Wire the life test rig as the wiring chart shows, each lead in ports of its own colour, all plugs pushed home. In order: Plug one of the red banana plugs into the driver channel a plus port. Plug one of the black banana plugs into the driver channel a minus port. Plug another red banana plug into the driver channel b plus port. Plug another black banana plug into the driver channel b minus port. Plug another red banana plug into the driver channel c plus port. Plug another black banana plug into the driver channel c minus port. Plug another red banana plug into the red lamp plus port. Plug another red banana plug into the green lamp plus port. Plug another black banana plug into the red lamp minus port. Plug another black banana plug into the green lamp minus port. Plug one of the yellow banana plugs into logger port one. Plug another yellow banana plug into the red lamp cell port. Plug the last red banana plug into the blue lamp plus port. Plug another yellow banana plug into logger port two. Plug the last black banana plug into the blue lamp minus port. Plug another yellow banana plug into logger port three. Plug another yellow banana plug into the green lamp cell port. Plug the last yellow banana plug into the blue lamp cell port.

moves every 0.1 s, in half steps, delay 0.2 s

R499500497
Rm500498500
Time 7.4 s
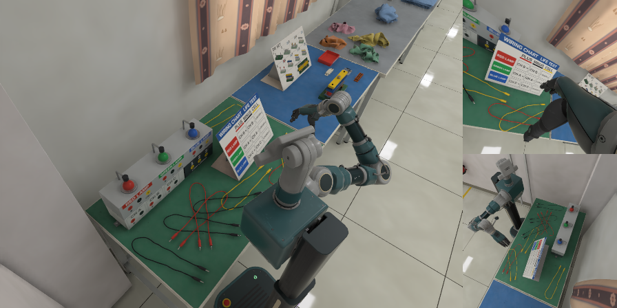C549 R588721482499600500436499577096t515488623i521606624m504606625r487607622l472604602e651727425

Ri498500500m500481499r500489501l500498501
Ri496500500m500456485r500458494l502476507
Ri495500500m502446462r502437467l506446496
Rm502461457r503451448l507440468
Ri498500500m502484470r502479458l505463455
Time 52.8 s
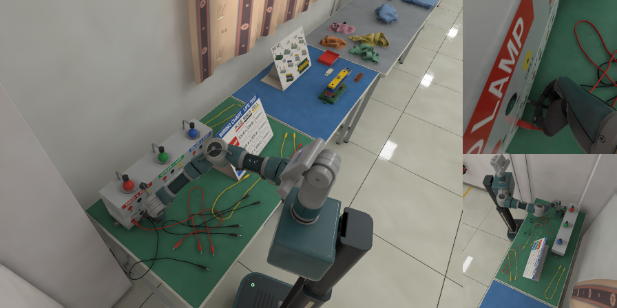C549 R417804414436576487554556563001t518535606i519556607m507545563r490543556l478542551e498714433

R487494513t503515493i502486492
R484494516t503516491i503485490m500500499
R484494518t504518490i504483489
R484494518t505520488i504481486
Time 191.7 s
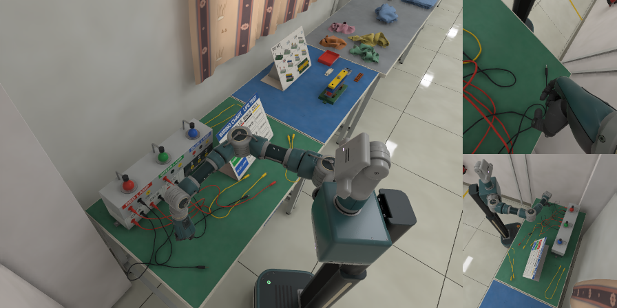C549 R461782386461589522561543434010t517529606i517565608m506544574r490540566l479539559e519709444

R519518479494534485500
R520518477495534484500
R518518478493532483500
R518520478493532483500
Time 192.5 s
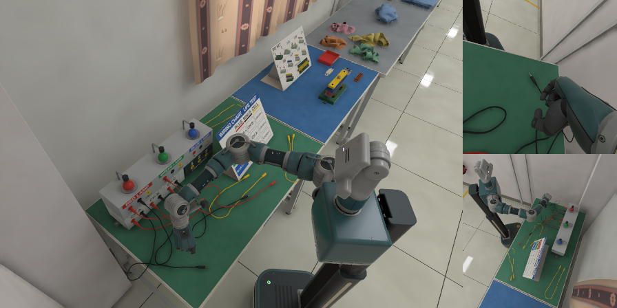C549 R469790378494597524534525409010t517529606i517565608m506544574r490540566l479539559e519716441

R517518480491528476500
R515518480491528476500
R515518480491526476500
R515518480489526475500
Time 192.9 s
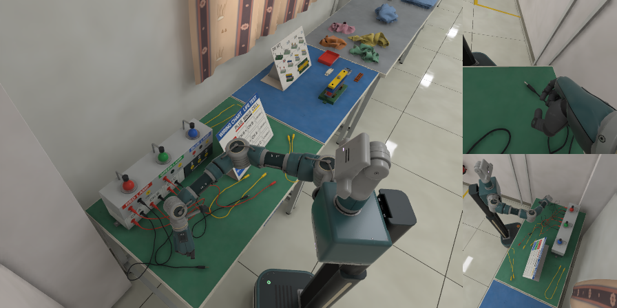C549 R473794374516597516516513402010t517529606i517565608m506544574r490540566l479539559e519721439

R516520482490524474500
R516520482490522474500
R514520482491518476500
R514520483492514480500
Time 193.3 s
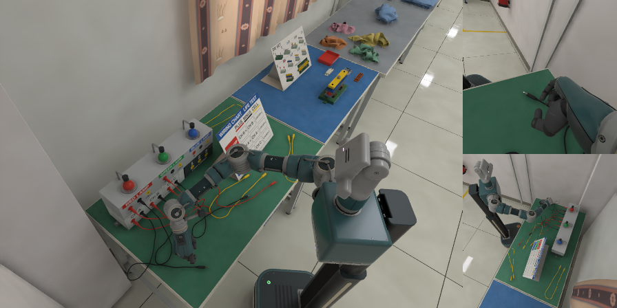C549 R476797370534594506502505400010t517529606i517565608m506544574r490540566l479539559e520727436

R513518485492510485500
R512518489495506490500
R508512494
hold
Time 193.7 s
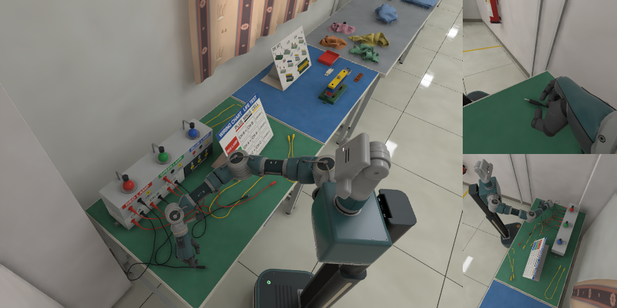C549 R479801367545589498495500400010t517529606i517565608m506544574r490540566l479539559e520732434

hold
hold
R503506490
R506514483500498500500
R507522477500496500500
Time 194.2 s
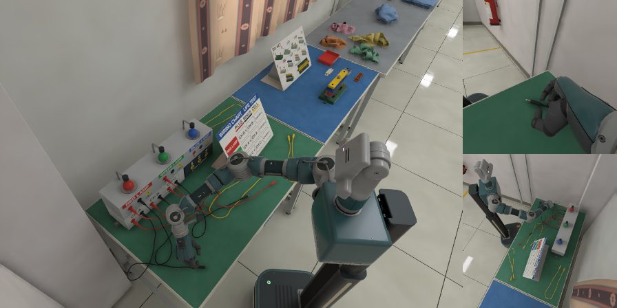C549 R480803366545589497495500400010t517529606i517565608m506544574r490540566l479539559e521733433

R507524477502496501500
R507530479502496501500
R506530483
R503528490
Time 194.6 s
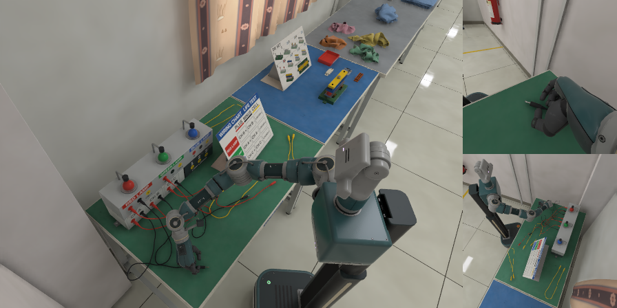C549 R481809362545589499498501400010t517529606i517565608m506544574r490540566l479539559e520735428

R501522496
R503516499
R503512497
hold
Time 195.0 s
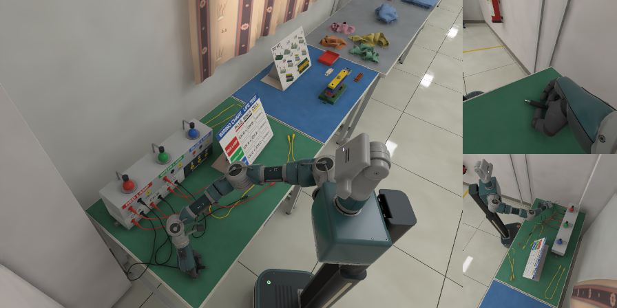C549 R481813361545589499498500400010t517529606i518565608m506544574r490540566l479539559e520738424

Rt500499501i500501500
hold
Rt500504501i501496501
Ri500496501
Ri500495500
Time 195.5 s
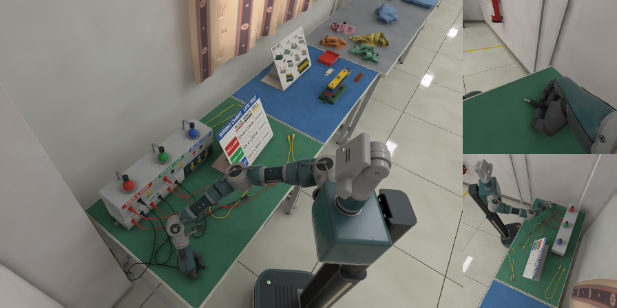C549 R481813361545589499498500400007t518531606i518563608m506544574r490540566l479539559e520738424

Rt499503500i500495500
Ri500495500
Rt499502500i501495500
Rt499500499i500499499
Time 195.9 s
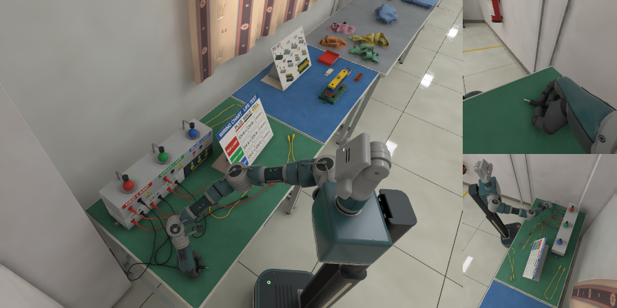C549 R481813361545589499498500400002t518534606i518558608m506544574r490540566l479539559e520738424

Rt500504497i501496497m500500498r500500498l500501498
Rt500508495i501492495m500500497r500500497l501500497
Rt501509496m500500497r500500497l501500497
R502498501t501509496i502491496m500500497r500500497l501501497
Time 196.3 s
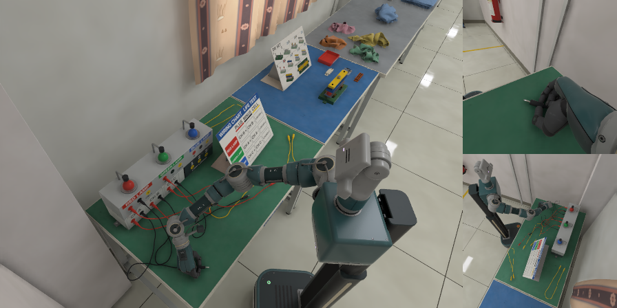C549 R481813361545589499498500400000t518535605i519556606m507544572r490540564l479539558e520738424

R502494501m500500497r500500497l501500498
R502486501t500508497i501492497m500500497r500500497l500500498
R502478501t500505498i500495498m500500497r500501497l500500498
R501472498t500504499i500496499m500500497l500500498
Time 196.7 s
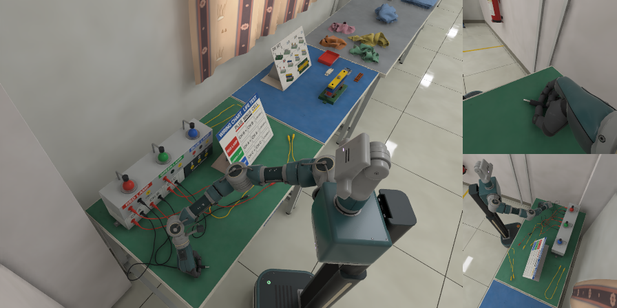C549 R481812361545589499498500400000t518535606i519556607m507544568r490540560l479539554e520738425

R499468497i501496498m500500497r500501498l500501498
R499472497m500500497r500501498
Rl500501499
Rm500501498r499501499l500501499
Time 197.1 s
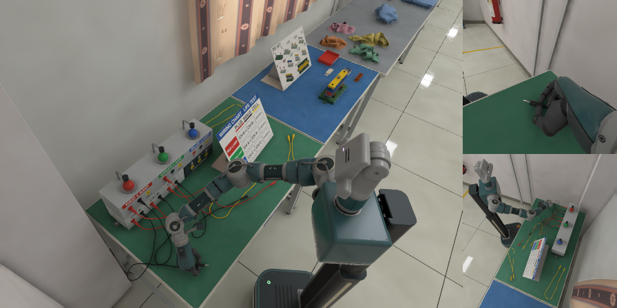C549 R480807361545589499498500400001t518534606i519556608m507544565r490541557l479540552e519735427

hold
hold
R503494499501492503500r500501499
R502490501505482504500
R505486504509474511500
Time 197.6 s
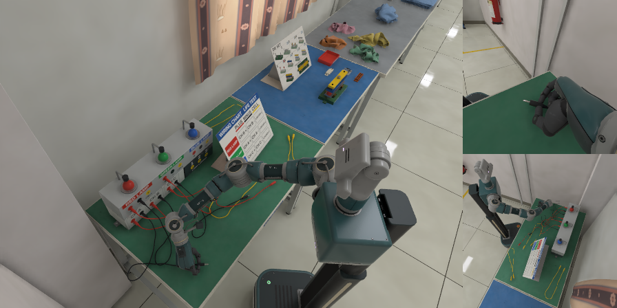C549 R480806362545589500499501400001t518534606i519556608m507545563r490542556l478541551e519735427

R507484511510470516500
R509482518510470520500
R508484521510470522500
R509486524508472526500
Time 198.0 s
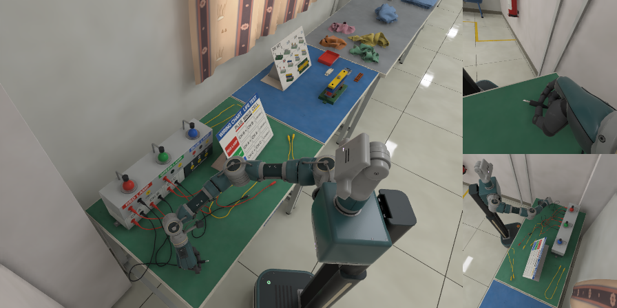C549 R480803364534593514519508402001t518534606i519556608m507545563r490543556l478541551e517730427

R510486526507472525500
R509486530507470525500
R508486532505470523500
R508486532505470523500
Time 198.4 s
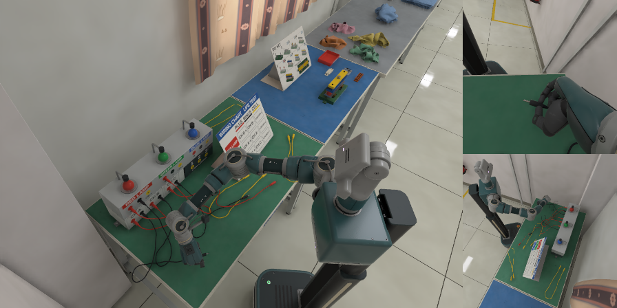C549 R481801371513596524536518409001t518534606i519556608m507545563r490543556l478541551e518724434

R508486534504468520500
R507486536505468518500
R505484537503468518500
R504486539503466518500
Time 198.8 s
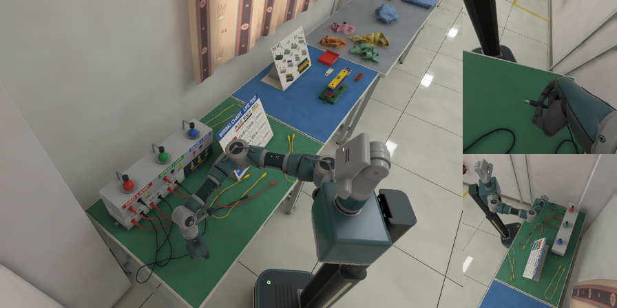C549 R481798378493596528553527420001t518534606i519556608m507545563r490543556l478541551e519720441

R504486539503464516500
R503486541503464516500
R503484541504464514500
R500484544505464512500
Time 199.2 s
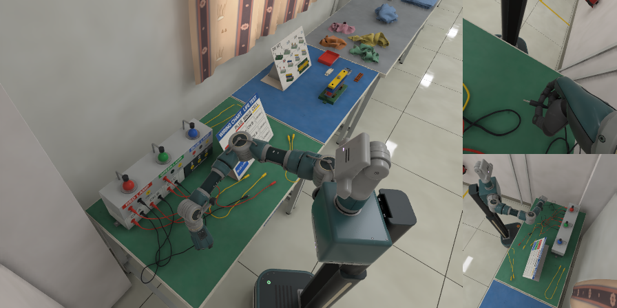C549 R481795387475593525568536435001t518534606i519556608m507545563r490543556l478541551e522716447

R498482544505464512500
R498484546505464510500
R497482547505464510500
R497482549506464508500
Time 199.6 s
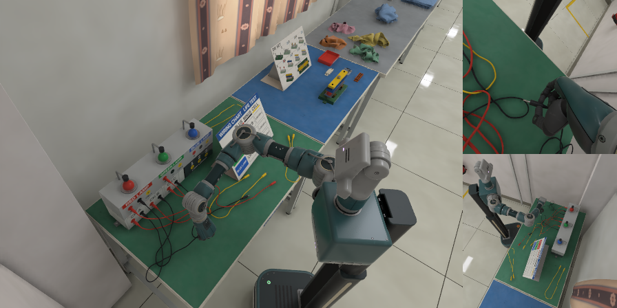C549 R480791396461590519579543456001t518534606i519556608m507545563r490543556l478541551e526712454

R494482551506464506500
R492480550506462506500e519476525
R492480552508462507500t501504498
R488480555510464508500
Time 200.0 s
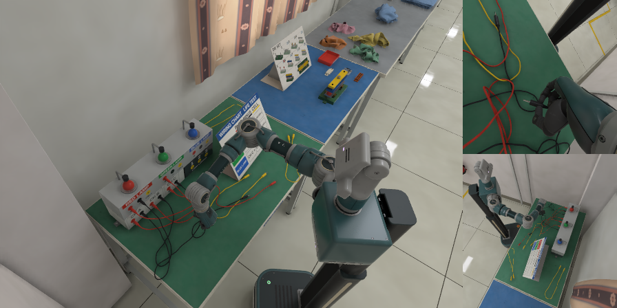C549 R478787408452587510585549483001t518534606i519556608m507545563r490543556l478541551e530708459

R486480556511464506500
R483478558513464506500
R481478559515466507500
R478480560515466507500
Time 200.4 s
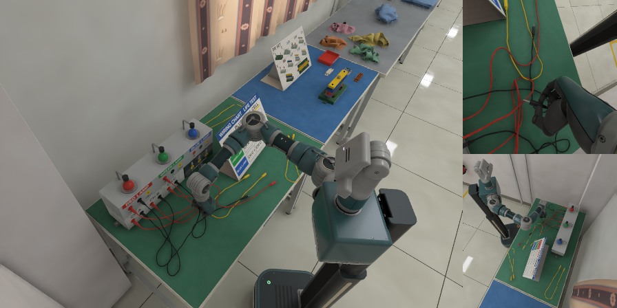C549 R475783419447585504585553506001t519534606i519556608m507545563r490543556l478541551e535704464

R475480563515466507500
R470482566516466509500
R465484569518466510500
R457488568518466510500e511486510
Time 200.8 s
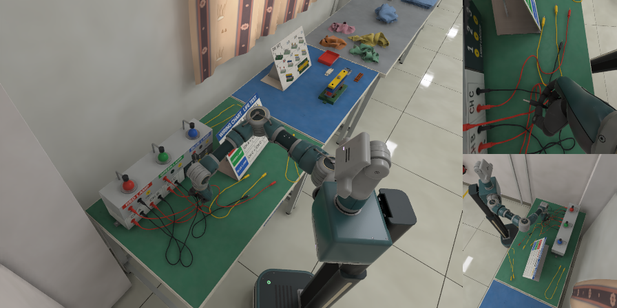C549 R469779434442581498576555535001t519534606i519556608m507545563r490543556l478541551e539702468

R452492569515468511500t501505498
R453500560511472510500
R459508550508476509500t502506497i501495497
R468512534504482506500t501507497i501494497
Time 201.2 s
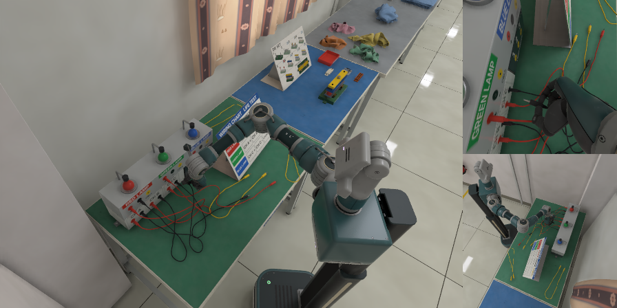C549 R459778447438578492562555555001t519535606i519556608m507545563r490543556l478541551e541700470

R476510522501486504500t501506497i501495497
Rt500504498i500496498
hold
R503498499
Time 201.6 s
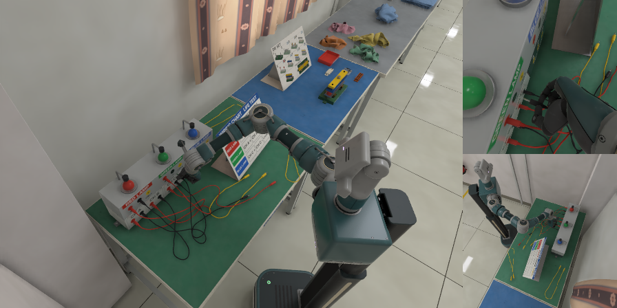C549 R454780451437577487556556561001t519535606i519556608m507545563r490543556l478541551e541702470

hold
hold
hold
hold
hold
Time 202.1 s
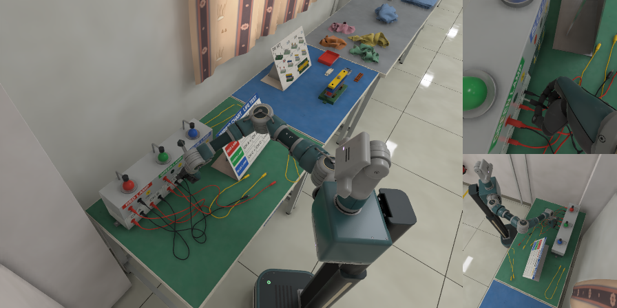C549 R454780452437577487556556561001t519535606i519556608m507545563r490543556l478541551e541702470

R496498501503492503500
R490500505503486503500
R491500508503488503500
R494498506501494503500
R494498504
R495498503
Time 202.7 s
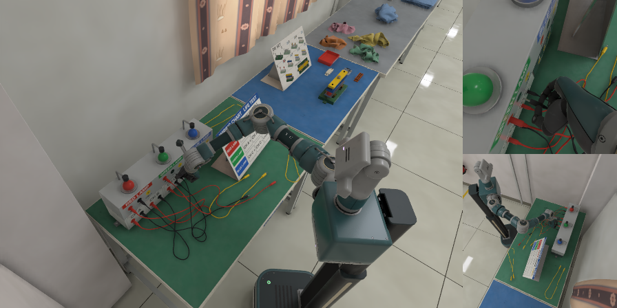C549 R452780453437576484551556566001t519535606i519556608m507545563r490543556l478541551e542702470

R495498503
R495498503
R495498503
R496498501
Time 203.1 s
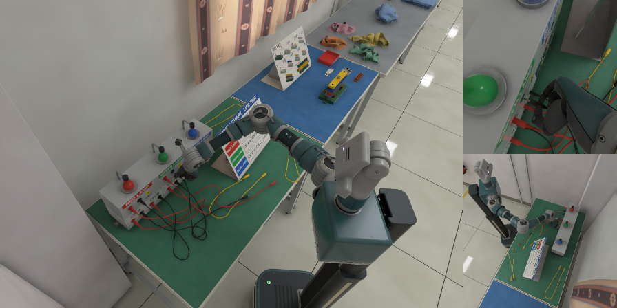C549 R451780454437576484550556566001t519535606i519556608m507545563r490543556l478541551e541702470

R497498501
hold
hold
Rt501505498i501495497
